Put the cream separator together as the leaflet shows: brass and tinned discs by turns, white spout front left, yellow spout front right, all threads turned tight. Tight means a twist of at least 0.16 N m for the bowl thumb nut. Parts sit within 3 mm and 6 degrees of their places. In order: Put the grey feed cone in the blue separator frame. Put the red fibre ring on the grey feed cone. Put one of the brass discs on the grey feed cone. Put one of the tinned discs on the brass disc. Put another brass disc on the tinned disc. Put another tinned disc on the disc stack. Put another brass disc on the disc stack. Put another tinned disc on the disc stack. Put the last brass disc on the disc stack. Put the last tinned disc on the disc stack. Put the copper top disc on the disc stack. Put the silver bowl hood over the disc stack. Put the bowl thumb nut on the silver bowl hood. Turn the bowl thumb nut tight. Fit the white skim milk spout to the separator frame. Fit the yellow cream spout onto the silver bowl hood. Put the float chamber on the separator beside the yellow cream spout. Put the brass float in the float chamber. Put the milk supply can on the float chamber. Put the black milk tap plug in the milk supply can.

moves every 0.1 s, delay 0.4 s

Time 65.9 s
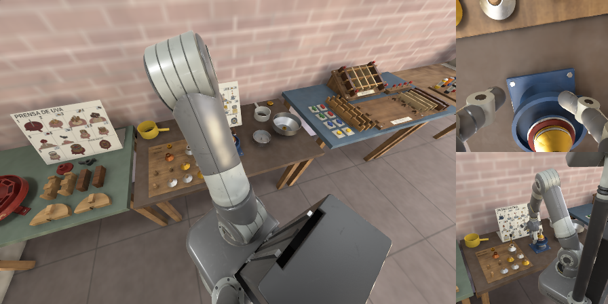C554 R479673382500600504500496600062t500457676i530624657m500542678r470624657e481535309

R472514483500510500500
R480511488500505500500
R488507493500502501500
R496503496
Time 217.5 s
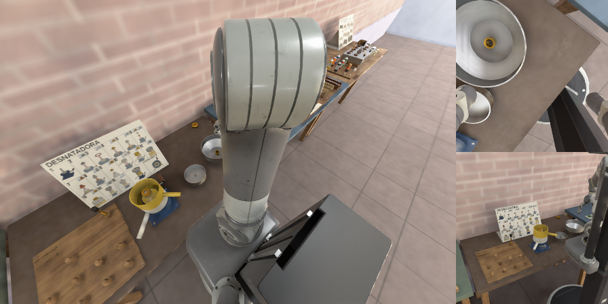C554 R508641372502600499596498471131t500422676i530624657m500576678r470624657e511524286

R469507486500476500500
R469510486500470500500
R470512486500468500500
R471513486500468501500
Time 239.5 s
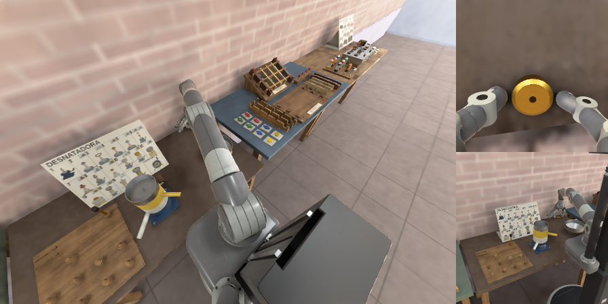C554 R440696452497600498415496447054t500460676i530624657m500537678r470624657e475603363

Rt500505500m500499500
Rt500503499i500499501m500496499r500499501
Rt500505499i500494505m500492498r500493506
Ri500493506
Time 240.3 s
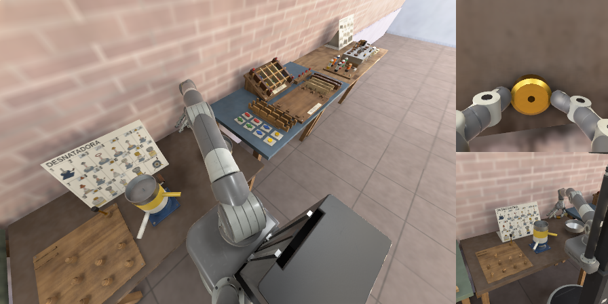C554 R440696452497600498415496447044t500464676i530621660m500531678r470621660e475603363

R499501499i500492505r500493505
R499499499i500492505r500496503
R499496499i500493504r500499500
R499491499i500494504
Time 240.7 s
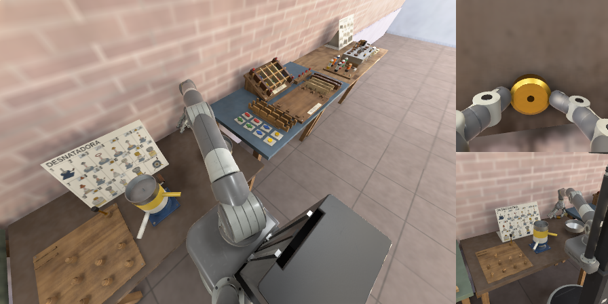C554 R440696452497600498415496447043t500464676i530612667m500530678r470612667e475603363

R500487497
R499482490r500497502
R497477482r500494503
R494471472
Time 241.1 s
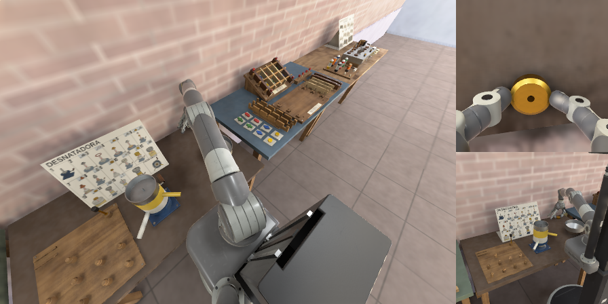C554 R440695452496600498415495447043t500464676i530603672m500531678r470607670e475602363

R493469464
R493468459r500497501
R492468455
R492470453
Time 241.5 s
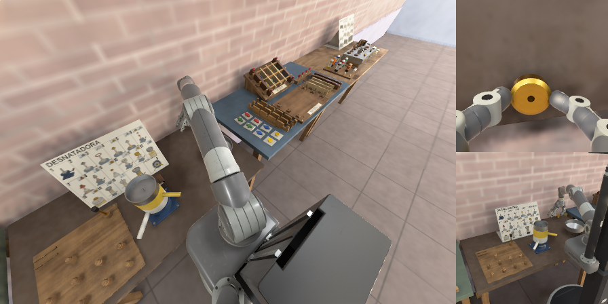C554 R439685444496600498415495447043t500464676i530600674m500531678r470603672e474586357

R492471452e498459463
R492472451
R492473451
R492474451
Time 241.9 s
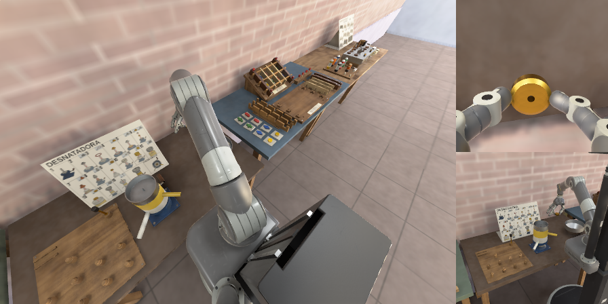C554 R436673428495600498415495447043t500464676i530600674m500531678r470600673e474562343

R491475451
R491476450499500499500
R491477450
R492478450
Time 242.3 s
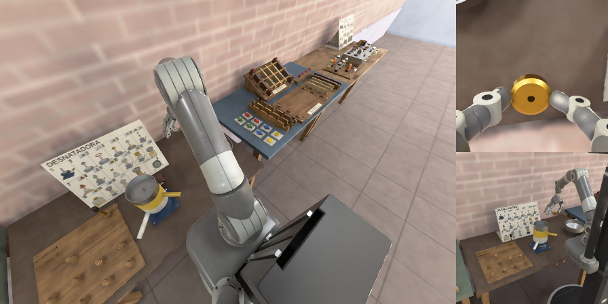C554 R433661406495600499415495447043t500464676i530600674m500531678r470600674e475546326

R491479449
R491480448
R491481448
R490483448
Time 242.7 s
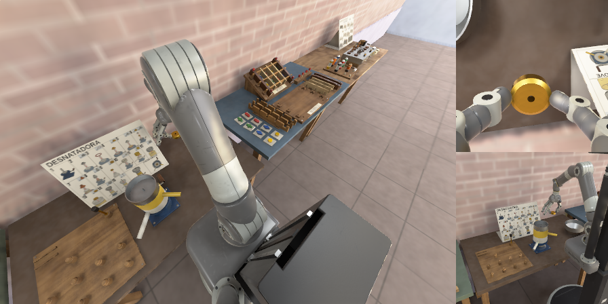C554 R429651384496600499415496447043t500464676i530600674m500531678r470600674e481535309

R490484447
R490486447
R490487447
R491490446
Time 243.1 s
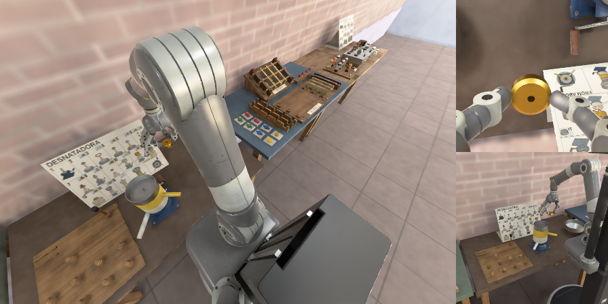C554 R424641358496600498415496447043t500464676i530600674m500531678r470600674e489529295

R491493446500501499500
R491496448
R491498453
R493500463
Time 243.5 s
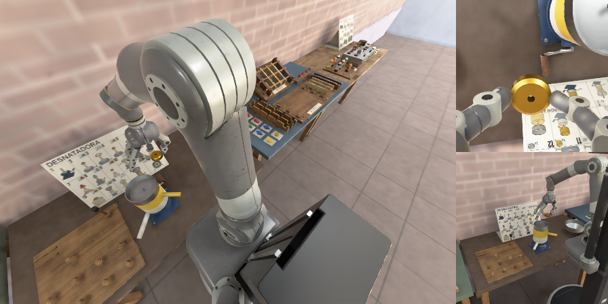C554 R421636337496600498415496447043t500464676i530600674m500531678r470600674e498525285

R496502472
R497503480
R497502486
R499501493
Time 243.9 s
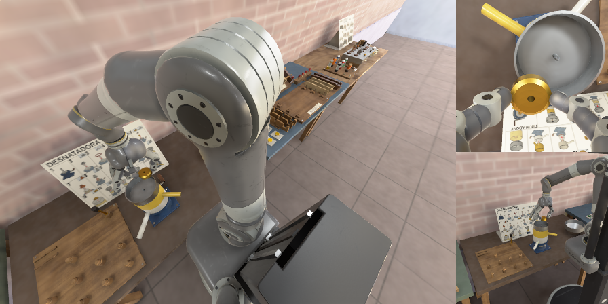C554 R417635315497600499415497448043t500464676i530600674m500531678r470600674e502524280

R500500498499499500500
hold
hold
R499504500
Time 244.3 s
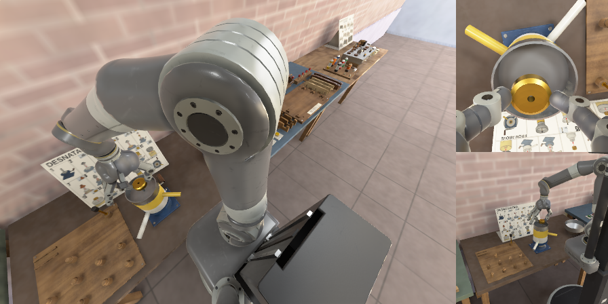C554 R416636307497600499415497448043t500464676i530600674m500531678r470600674e503524279

R498507500499500501500
R498509500
R499509500
R500507500
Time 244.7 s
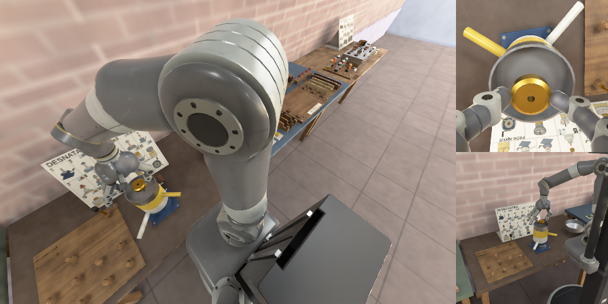C554 R416636307497600498415496447043t500464676i530600674m500531678r470600674e502524279

R500505500
R500506500
R500508500
R500509500
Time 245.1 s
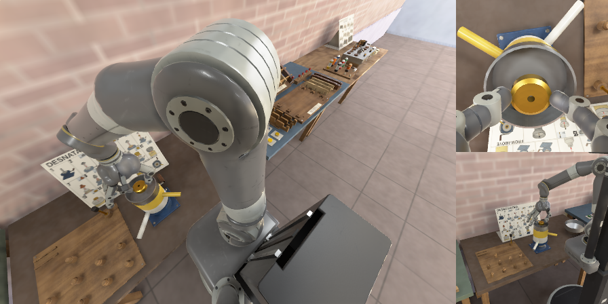C554 R415640307496600497415495447043t500464676i530600674m500531678r470600674e500525280

R500509500t500504499m500494499
Rt500501500m500498500
R500501500t500499500m500501500
Rt500498500m500502500
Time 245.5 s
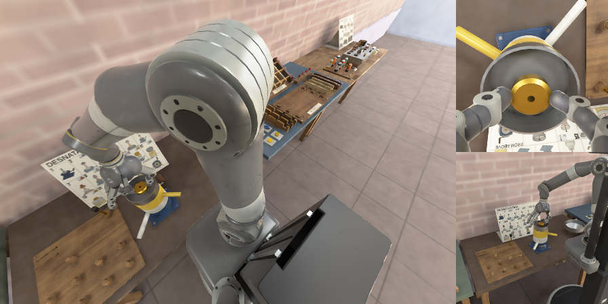C554 R415643307496600497415495447043t500464676i530600674m500531678r470600674e499525280

Rt500496500m500503500
R500500500t500498500i500511493m500505500r500511494
Ri500516490r500518489
Ri500516489r500519488
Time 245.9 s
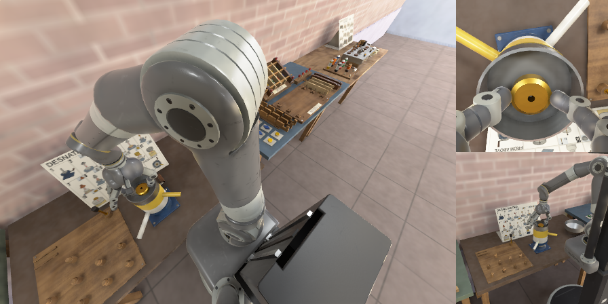C554 R415645307496600497415495447044t500464676i530600674m500531678r470600674e498525281

Ri500514489r500513490
Ri500510492r500509493
hold
Ri500504497r500504497
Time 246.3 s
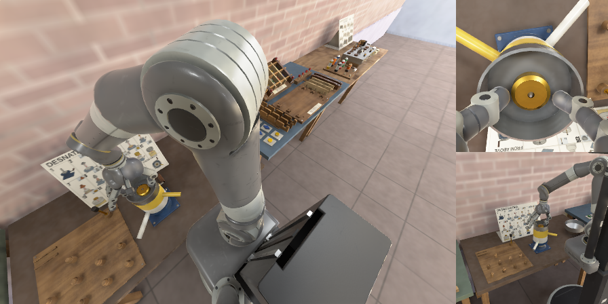C554 R415645307496600497415495447051t500462676i530612667m500536678r470612667e498525281

Ri500501499
R500499500
R500496500
R500491500
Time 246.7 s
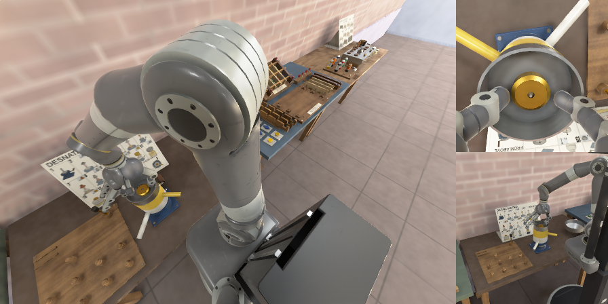C554 R415645307496600497415495447051t500462676i530624657m500536678r470624657e498525281

R500483500
R500479500
R500482500
R500488500
R500495500
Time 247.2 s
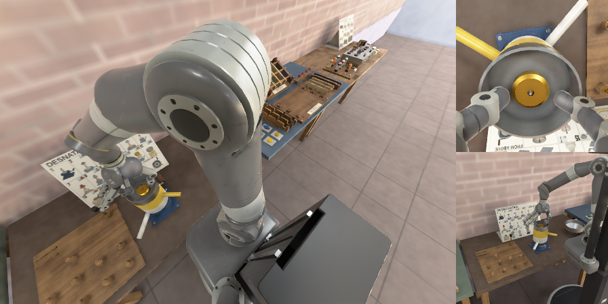C554 R415640307496600497415495447051t500462676i530624657m500536678r470625657e500525280

hold
R500500500
hold
Rt500499500
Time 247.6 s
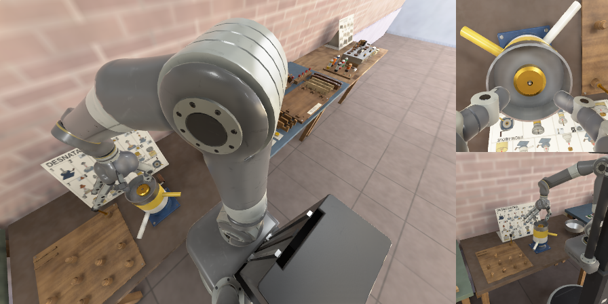C554 R415635307496600497415495447051t500462676i530624657m500536678r470625657e502524279

Rt500492503i500496504m500508502r500495504
Rt500474505i500485511m500525504r500485511
Rt500457503i500474518m500537503r500474517
Rt500454498i500472517m500545498r500472517
Rt500468496i500479511r500479511
Rm500519496
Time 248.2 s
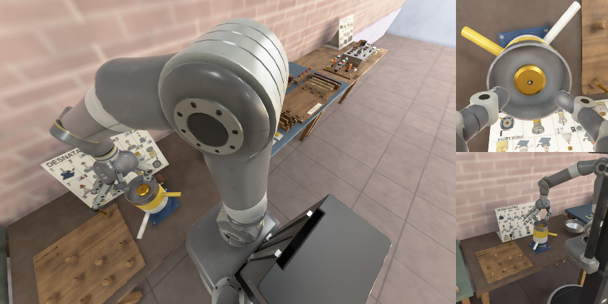C554 R415635307496600497415495447066t500455679i530620661m500544681r470619661e502524279

Rt500490496
hold
R500499500t500500498i500495500m500497499r500495500
R501495502t500511499i500487500m500489499r500487500
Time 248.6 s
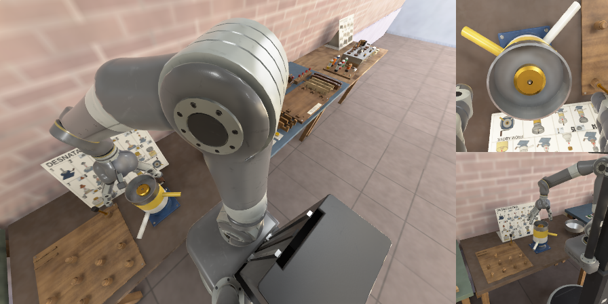C554 R415635307496600497415495447152t500412678i530592677m500588679r470592677e502524279

R504491505t500512500m500489500r500488500
R511488512501500499500t500511500i500489500m500489500r500488500
R518487521502499497500t500508500i500489500m500488500r500488500
R525489529504497493500t500507500i500488500m500489500r500488500
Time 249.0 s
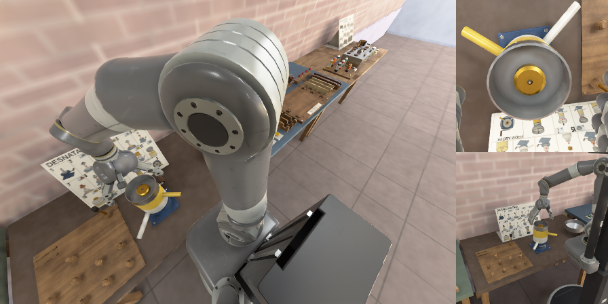C554 R415634307496600497415495447150t500412676i530585678m500585678r470585678e503524279

R529494535506496490500t500506500i500489500m500489500r500488500
R531499538508495489500t500506500i500489500m500489500r500488500
R532503538508495489500t500507499i500488500m500488500r500488500
R533507538508495489500t500508499i500488500m500488500r500488500
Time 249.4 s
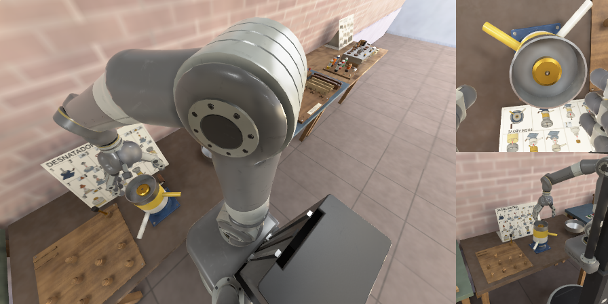C554 R423629315501600500416501445123t500424676i530570678m500570678r470570678e506524278

R533510538509495489500t500509499i500488500m500488500r500488500
R532513537509495489500t500510500i500488500m500488500r500488500
R531516536509495489500t500510500i500488500m500488500r500489500
R530520535509495489500t500511500i500495500m500495500r500495500
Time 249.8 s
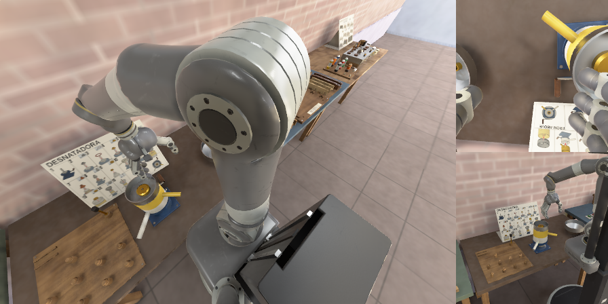C554 R437629333515598512422519440102t500431676i530557678m500557678r470556678e506524279

R529523534510495489500t500511500i500495500m500495500r500496500
R528527532510494490500t500511500
R526531530510494491500t500512500
R524536527510495491500t500505500i500496500m500496500r500496500
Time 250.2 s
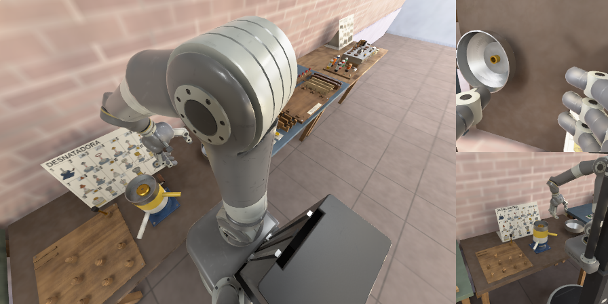C554 R451636349529592526431539439079t500442676i530544678m500545678r470543678e502524282

R520539523509495492500i500499500m500499500r500499500
R515537517507496494500t500504500i500498500m500498500r500498500e469510516
R511532511505497496500t500503500i500501500m500501500r500501500
R506524506
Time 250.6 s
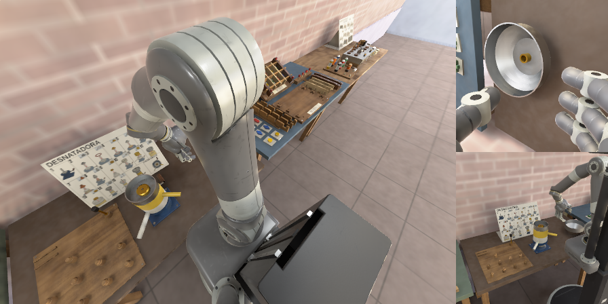C554 R463649363539583540443556441065t500453676i530542678m500542678r470541678e493527289

R503516503
R502508501r500501500
hold
hold
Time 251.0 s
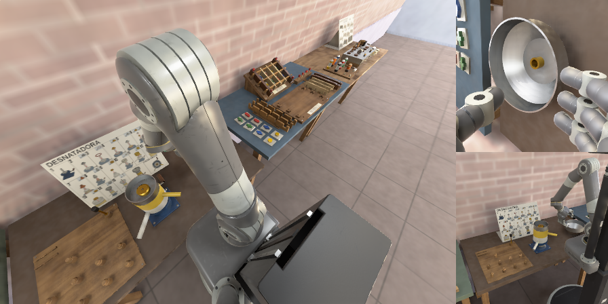C554 R468663369543577548449564443062t500456676i530541678m500541678r470541678e482531295

hold
R499504500
R499509500
R500517501
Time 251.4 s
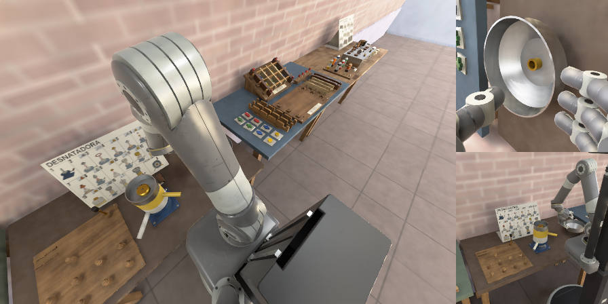C554 R469665369543577548449564443062t500456676i530541678m500542678r470541678e481531296

R501525501t500504500i500496500m500496500r500496500
R501533501t500512500i500488500m500488500r500488500
R501537501t500512500i500488500m500488500r500488500
R502534502t500503500i500499500m500499500r500499500
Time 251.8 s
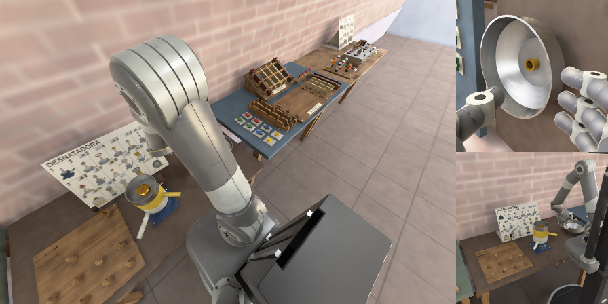C554 R468669369543577548449564443062t500456676i530541678m500542678r470541678e477533298

R503528503t500511498i500495499m500495499r500495499
R503518503t500502500i500499500m500498500r500499500
R502510502t500510498i500493499m500493499r500493499
R501505501t500501500i500498500m500498500r500498500
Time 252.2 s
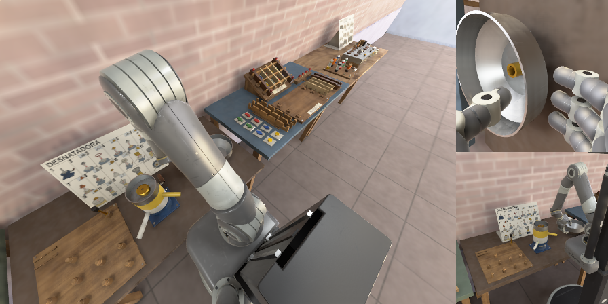C554 R469684370543576548449564443043t500465676i530531678m500532678r470531678e465541305

Rt500505499i500497500m500498500r500498500
Rt500498501i500500501m500500501r500500501
Rt500502501i500497500m500496500r500497500
Rt500503501i500495500m500495500r500495500
